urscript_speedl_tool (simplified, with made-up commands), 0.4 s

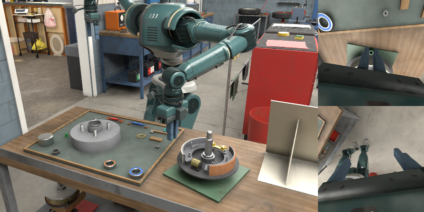R -358 257 1598, 0 100 0, -51 0 86, 110. L 44 482 881, -1 100 0, 67 0 74, 11. Base. Camera 1444, 0 39 92, 100 0 0

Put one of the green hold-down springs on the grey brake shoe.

right: speedl(in_tool([0.000, 0.000, 0.000, 0.00, 0.00, 0.00]), a=5)
right: rq_move(0)
left: speedl(in_tool([-0.143, 0.041, -0.049, 0.00, 0.01, -0.05]), a=5)
left: rq_move(255)
set_base([0.000, 0.000, 0.000])
